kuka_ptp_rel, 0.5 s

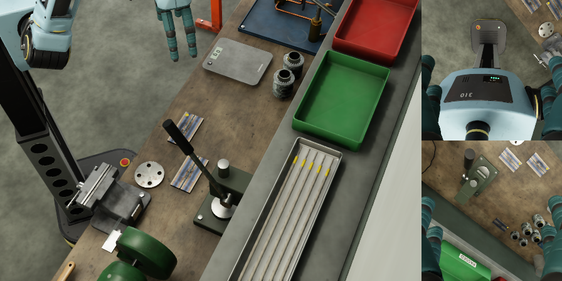R joints 153 -8 106 61 27 110 34, 356 -466 659, -2 -9 -100, 5 99 -9, 112, tips 19 -66 131, 19 66 131, -19 66 131, -19 -66 131. L joints 165 -1 -112 62 -14 111 -27, 283 -38 665, 0 0 -100, 0 -100 0, 112, tips 19 66 131, 19 -66 131, -19 -66 131, -19 66 131. Torso joints 902. Camera 217 -1197 1374, 14 53 -83, 95 -31 -4

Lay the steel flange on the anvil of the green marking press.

R: PTP_REL {A1 -12.68, A2 -8.51, A3 -8.11, A4 14.11, A5 -8.55, A6 -26.67, A7 7.19}
L: PTP_REL {A1 0.06, A2 0.01, A3 0.03, A4 0.23, A5 0.04, A6 -0.17, A7 0.09}
SET_torso({t1 0.8})
